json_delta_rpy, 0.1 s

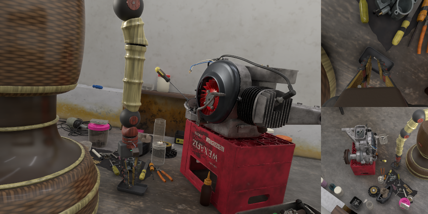R 392 -134 38, 8 -3 -100, 91 -40 8, 20. Camera -237 -807 538, 74 65 -18, 67 -74 10

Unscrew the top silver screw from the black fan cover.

{"arm": {"position": {"x": 0.3, "y": -0.1, "z": 12.7}}}
